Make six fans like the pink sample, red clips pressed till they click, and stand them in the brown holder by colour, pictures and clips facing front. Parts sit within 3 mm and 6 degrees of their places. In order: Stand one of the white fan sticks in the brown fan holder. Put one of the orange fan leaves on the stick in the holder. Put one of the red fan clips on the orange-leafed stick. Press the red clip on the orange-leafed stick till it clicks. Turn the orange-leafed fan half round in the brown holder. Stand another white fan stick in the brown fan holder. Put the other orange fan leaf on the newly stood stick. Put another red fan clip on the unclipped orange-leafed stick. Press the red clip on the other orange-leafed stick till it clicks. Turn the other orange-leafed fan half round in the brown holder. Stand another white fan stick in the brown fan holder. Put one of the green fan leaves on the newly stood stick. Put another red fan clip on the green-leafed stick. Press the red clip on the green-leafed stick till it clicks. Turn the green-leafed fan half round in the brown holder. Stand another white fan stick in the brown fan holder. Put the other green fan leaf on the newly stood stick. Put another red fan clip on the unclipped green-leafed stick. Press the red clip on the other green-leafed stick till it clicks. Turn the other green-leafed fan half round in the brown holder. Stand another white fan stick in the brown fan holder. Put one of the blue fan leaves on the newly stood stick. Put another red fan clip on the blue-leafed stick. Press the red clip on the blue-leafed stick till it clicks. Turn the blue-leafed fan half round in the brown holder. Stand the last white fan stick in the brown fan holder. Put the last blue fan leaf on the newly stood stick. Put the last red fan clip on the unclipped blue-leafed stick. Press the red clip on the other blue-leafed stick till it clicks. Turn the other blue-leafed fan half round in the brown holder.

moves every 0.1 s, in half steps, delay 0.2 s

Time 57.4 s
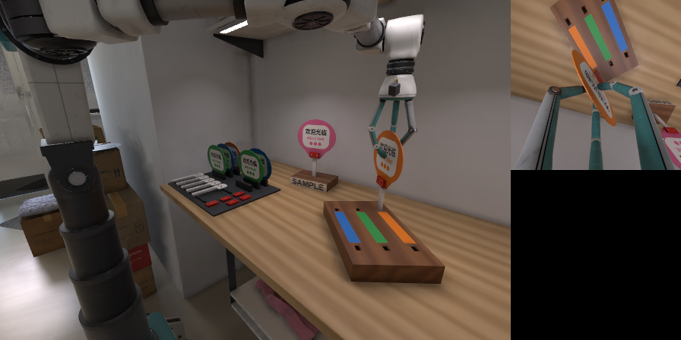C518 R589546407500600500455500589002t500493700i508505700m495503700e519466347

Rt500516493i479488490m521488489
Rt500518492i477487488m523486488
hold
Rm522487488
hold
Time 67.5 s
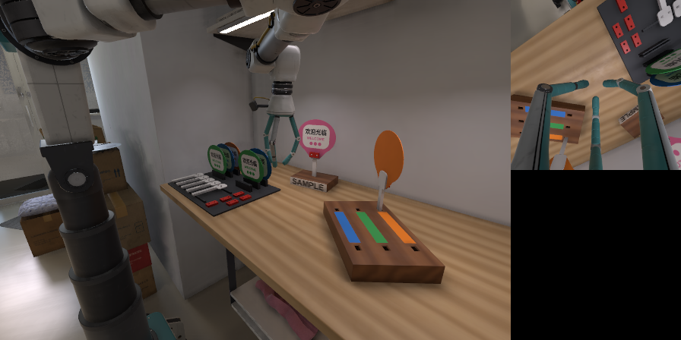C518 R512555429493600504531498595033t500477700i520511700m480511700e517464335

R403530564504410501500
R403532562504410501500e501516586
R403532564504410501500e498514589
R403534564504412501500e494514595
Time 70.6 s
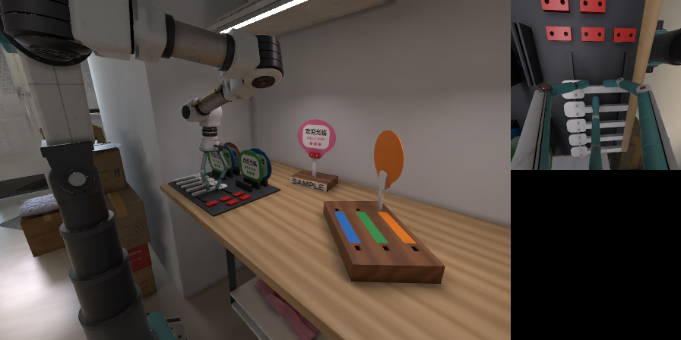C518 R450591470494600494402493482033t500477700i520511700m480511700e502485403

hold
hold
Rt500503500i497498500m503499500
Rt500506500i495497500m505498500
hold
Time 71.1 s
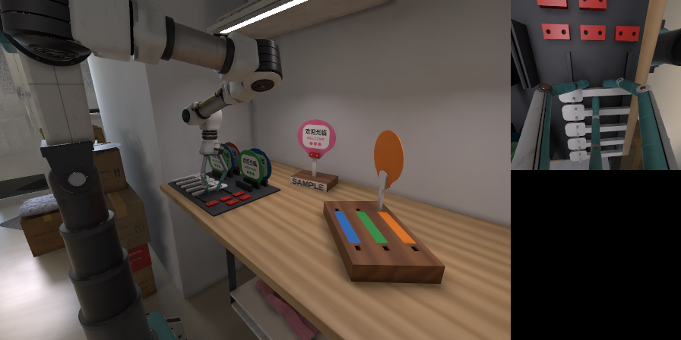C518 R450593470494600494402493482033t500477700i520511700m480511700e502487403

Rt500504499i496498499m504498499
R497496499t500501500i499500500m502499500
R497480499
R498462501m502499500e507474496
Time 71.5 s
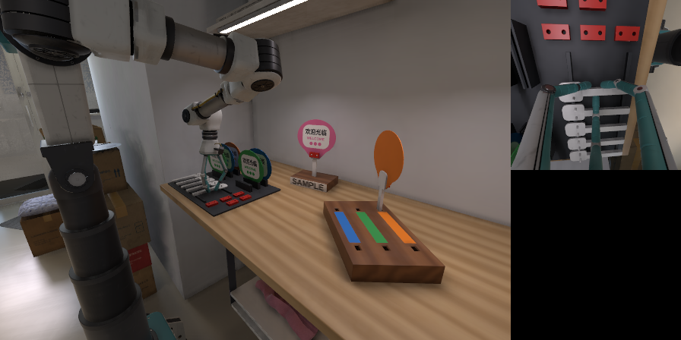C518 R450593470494600494402493482022t500483699i515509699m484509699e502487403

R498452501i499500500e509466495
R498454501
R496468499m502498500
hold
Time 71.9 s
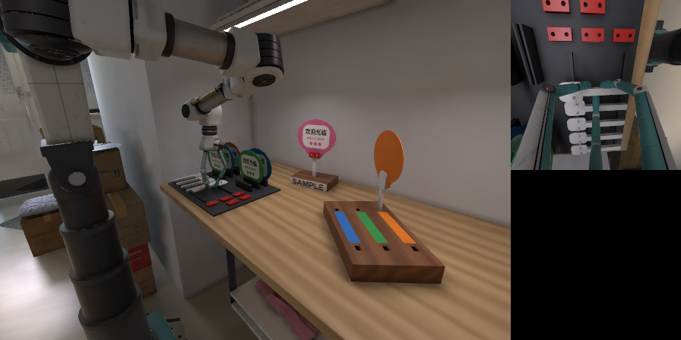C518 R450588470494600494402493482023t500483700i515509700m484509700e502484403

Rm503498499
hold
Rt500500499
hold
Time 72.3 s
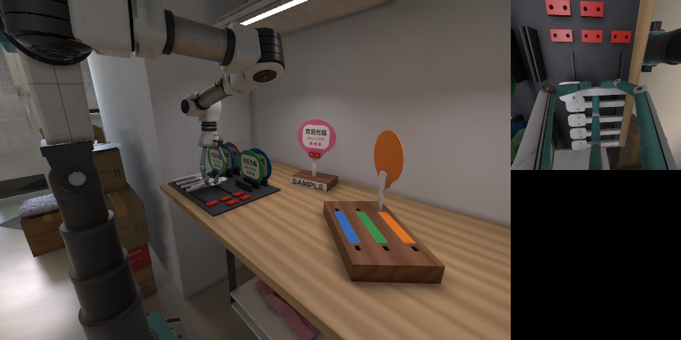C518 R450586470494600494402493482022t500483700i515509700m484509700e503481403

hold
hold
Ri498500499m503498498
R499488498
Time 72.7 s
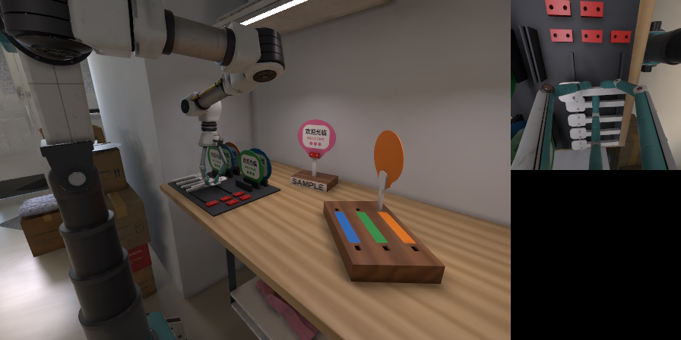C518 R450586470494600494402493482023t500482699i515508700m485509700e503481403

R503470497502500499500t500501500
R520456483504502492500
R546452461506506485500t500504499i493497498m507496498
R578458438508510474500t500508497i488494496m512494496
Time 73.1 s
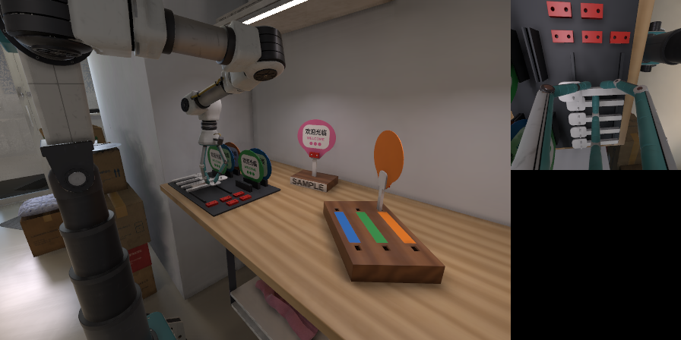C518 R451583470494600495402493482022t500482699i515508699m484508699e503481403

R605470417510514467500t500508497i488494496m513493496
R624480404512516460500t500507498i490496497e548464398
R632488397513518458500t500504499i493500498m511493496e544470393
R635490398515518457500t500502500i495502499m510493497
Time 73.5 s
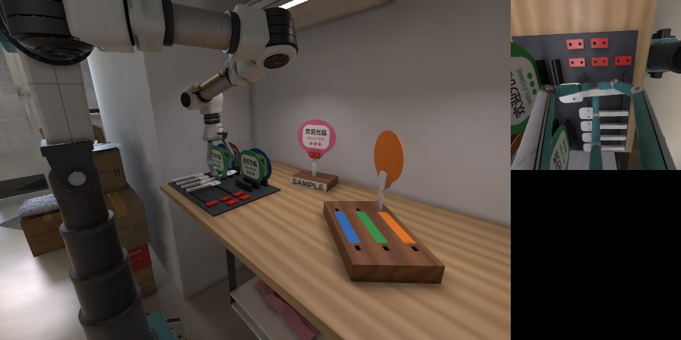C518 R464578461507600499401507487015t500487697i510503697m485509699e509475393

R635490398515518457500t500500501i497504500m508494497
R635490398515516455500t500499501i498505501m506495498
R635490398515516455500t500499500i500506501m505497498e522528368
R635490400515518455500t500498500i500505501m504497499e513556356
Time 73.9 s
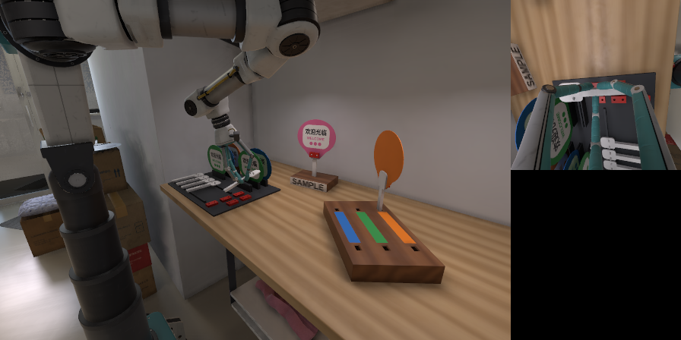C518 R487576445529595506404530498016t500486698i510503698m484508699e516471376

R637490400515518455500i501504501m504498499e503574345
R636490396515518455500i501501500m504499499e492574343
R635490394514518453500t500501500i499499499m505498498e483564348
R634488390514518453500i497499499m506497498e475548355
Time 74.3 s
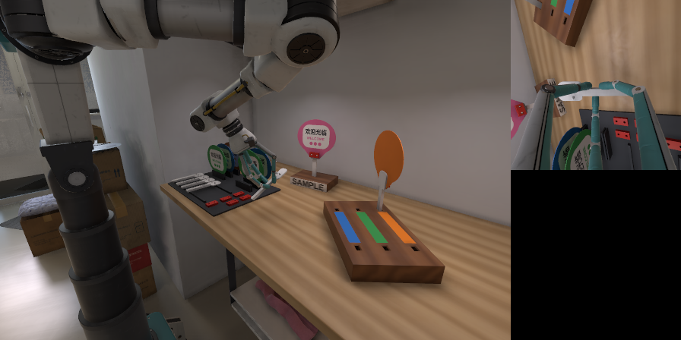C518 R511574430551585509414550510020t500484699i512507699m484509700e518477354

R631484387514518453500t500503499i494498498m508495497e468536365
R623482383516518453500t500504499e462530365
R620478378516518453500m508495498
R614476374515518451500i496500499
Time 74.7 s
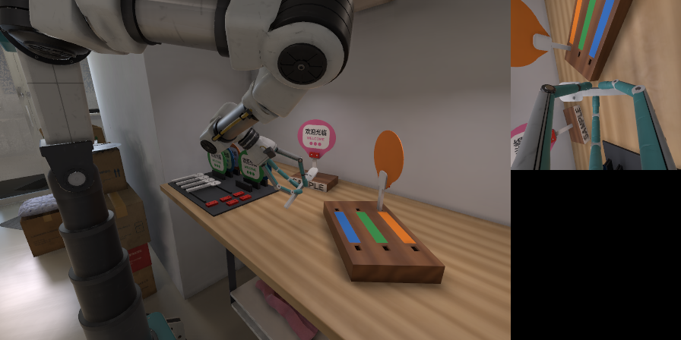C518 R533572413571570509430568522018t500485698i512505698m485509699e515486332

R611472370515518451500t500502499m507496498e454506393
R608472369515518451500t500501500i498502500m505496498
R608472369516518453500t500499500m504497498
R609474373516518453500i499503501m504497499
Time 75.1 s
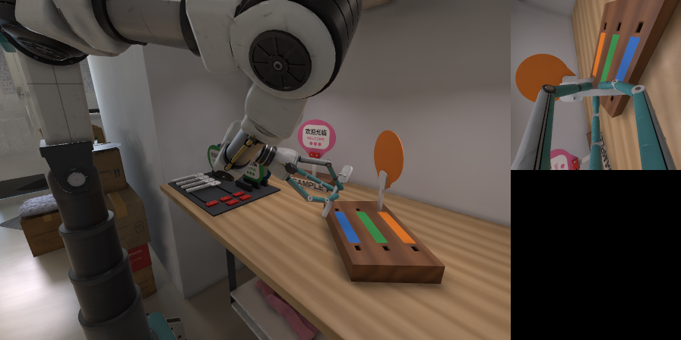C518 R553567393587549506452581535017t500486698i512505698m485509700e509488313

R611478379516518453500t500499500i500503500m504498499
R605486391515516455500t500501500i498500500m505497499
R593498406513514462500i497499499m506497498
R573510429509510470500t500502500i496498499m507496498
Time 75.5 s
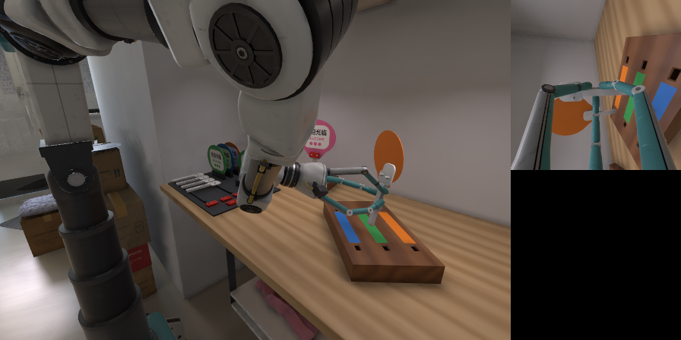C518 R572562372597525500478586546019t500485698i512506699m484509700e503488302

R547520453506508481500i497500499m506496498e506518519
R525522475t500501500i498501500m505497499
R509514489503502495500t500499500i499502500m504497499
Ri499503500m503498499
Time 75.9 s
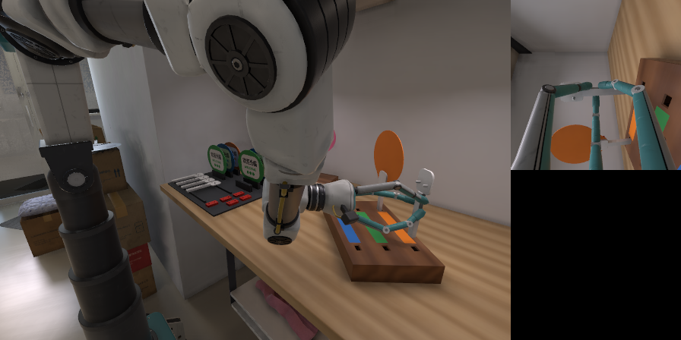C518 R584563361599510495494586551018t500485699i512505699m485509700e503490302

hold
Ri500502500m502498499
hold
Rm503498499
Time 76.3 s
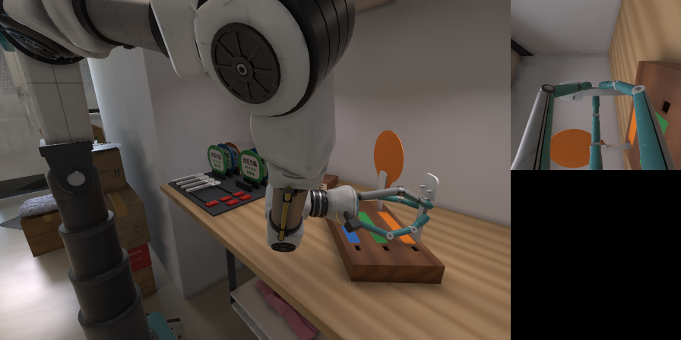C518 R585564360600508495495586552020t500484699i512506699m484509700e503491303

Ri499500500m504498499
Rt500501500i497499500m505497499
Ri497499499m505497498
R498496501
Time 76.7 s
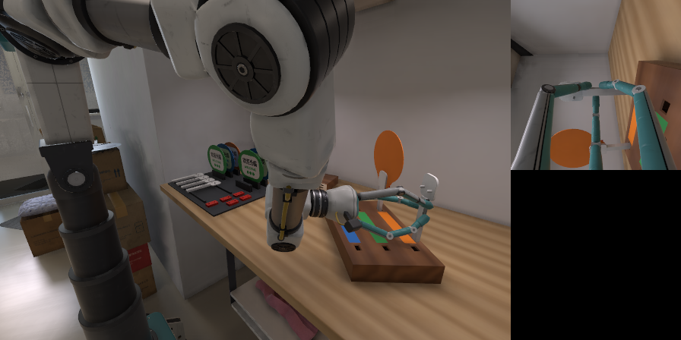C518 R585564360600508495495586551020t500484699i513506699m484509700e503491304

Ri498501500m504498499
Ri499502500m503498499
Rt500500499
R496498501t500499500i499502500m502498499
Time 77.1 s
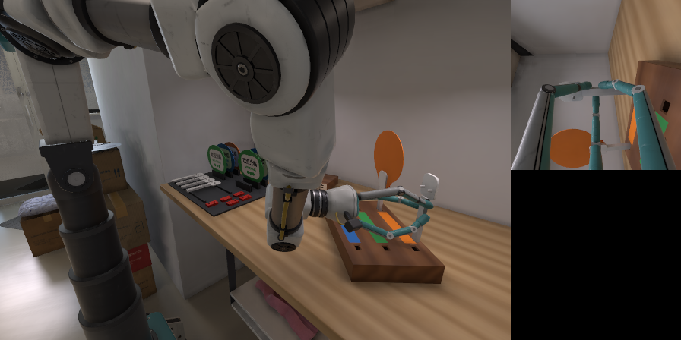C518 R585564360600508495495586551019t500484699i513506699m485509700e503491304

R496508501499502498500
R494518502t500502500i497500499m505497499
R494524502497502499500t500505499i493497498m509495497
R496524499i494497498
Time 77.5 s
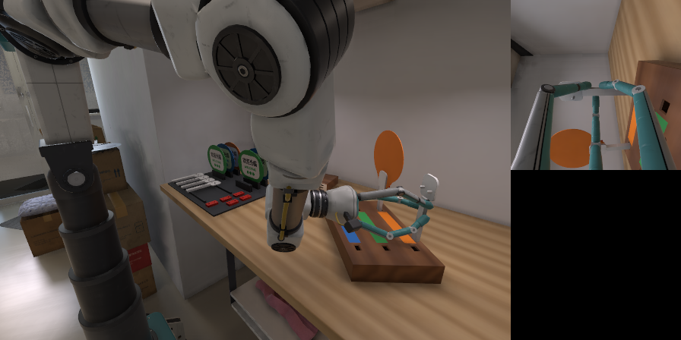C518 R585565360600508495496586551021t500483699i513507699m484509700e503492304

R496520499t500503499i496499499m507496498
R497516499500502500500t500501500i498501500m505497499
R496510501t500499500i499502500m504497499
Ri499503500m504497499
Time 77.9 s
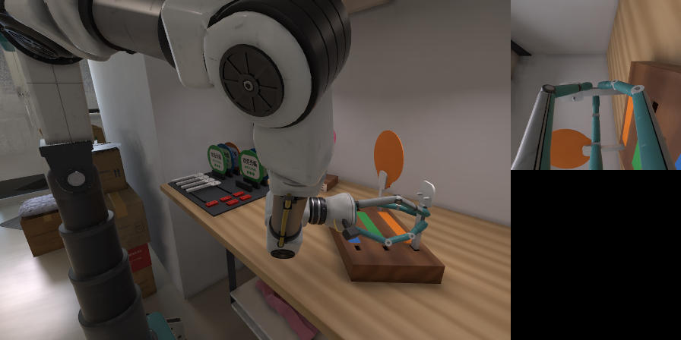C518 R584569360600508494496586551017t500486698i512505699m485509700e504494306

R496500501t500499500i499503500m503498499
Ri499503500
Ri500502500
Rt500499501m503498499
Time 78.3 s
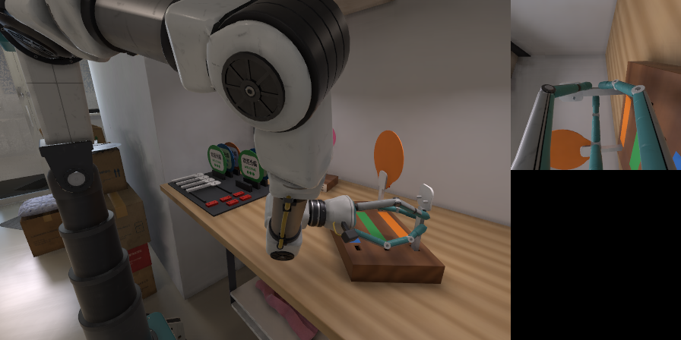C518 R584570360599508493497586551019t500484699i512506699m484509700e504495307

Rm502498499
hold
hold
R497510499501500502500
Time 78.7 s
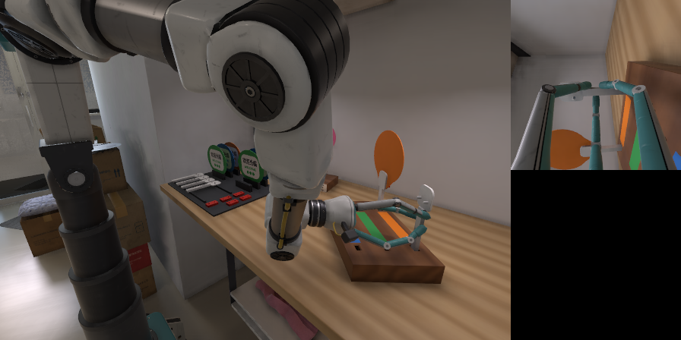C518 R584571360599508493497586551021t500483700i513506699m484509700e504495307

R499522498501500508500
R502528499501498516500
R502524499503498527500i500501500
R502516499501498529500
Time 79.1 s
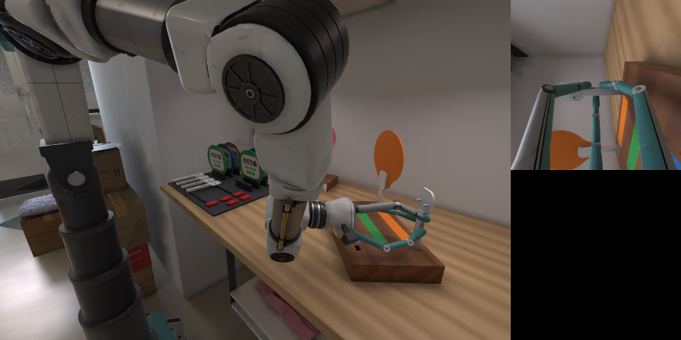C518 R584573360599510493495586551021t500483700i513507699m484509700e504496308

R500510500503500528500
R498506501
R498502501501500510500
R498502501t500499500i500501500m501499500
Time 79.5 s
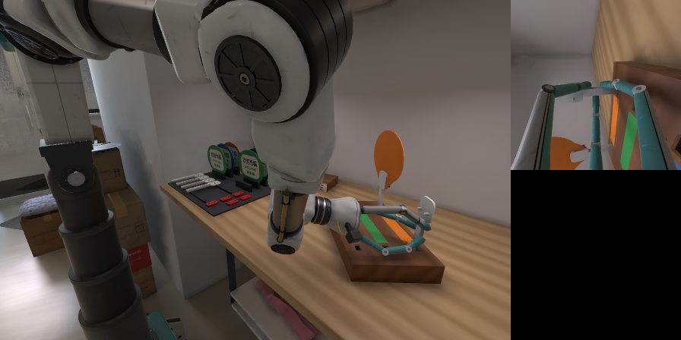C518 R585577360597524494482584552021t500483700i514507699m484509700e503493305

R498504501t500498500i502502500m500500499
Rt500495500i505504501m497502500
Ri505504501m497503500
Ri504503500m497502500
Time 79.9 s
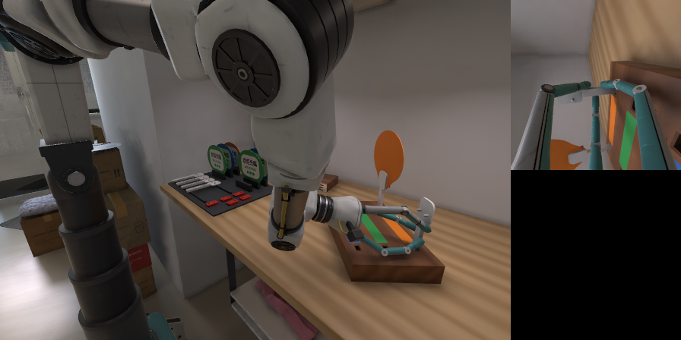C518 R585578360596527494480583552024t500481700i515508699m484509699e503492304

hold
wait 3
R477490501t500498500i502501500m498501500
R453480503t500503500i498499500m502499500
R422470513501500502500t500506500i496498500m504498500e494486483
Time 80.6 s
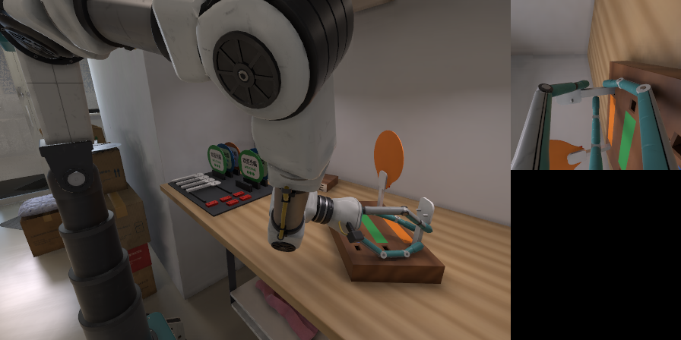C518 R585579360596527494480583552032t500478700i520511699m480511699e503492304

R401460527504502505500e495486485
R391456559507506515500i496498500m504498500e504488499
R389454592512510523500t500504499i495497499m505497499e513498521
R393456622517512532500t500501500i499499500m501499500e526504546
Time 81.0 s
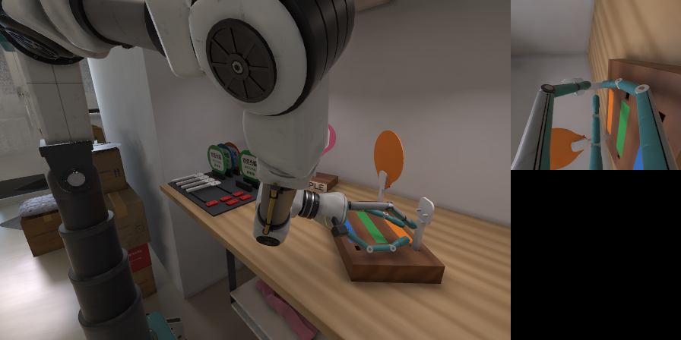C518 R576575361596528494479582553025t500483700i517510699m483510699e502491302

R399458641519514538500i499500500
R404460648520514542500m499500501
R407460651520514542500t500499500
R409462650521514544500e536508602
